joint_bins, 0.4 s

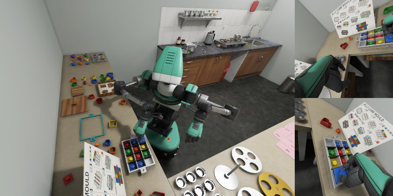R joints 116 22 -86 99 62 -84 73, 584 39 60, 0 1 -100, 100 9 0, 5, tips 15 33 124, 16 60 126, 7 45 63, -10 43 56, -22 41 51. L joints 132 85 -82 123 85 -85 39, 498 312 160, 0 0 -100, -100 -1 0, 17, tips 15 -25 124, 16 -69 125, 6 -43 74, -10 -40 66, -22 -39 59. Torso joints 97. Base. Camera 1048 290 854, -69 -35 -64, -50 86 7

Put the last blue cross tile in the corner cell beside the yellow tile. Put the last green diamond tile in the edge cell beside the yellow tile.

128 128 128 128 127 128 129 0 128 128 128 128 128 128 128 128 128 128 128 128 128 128 128 128 128 128 128 128 128 128 45 128 128 128 128 128 128 128 128 128 128 128 128 128 128 128 128 128 128 128
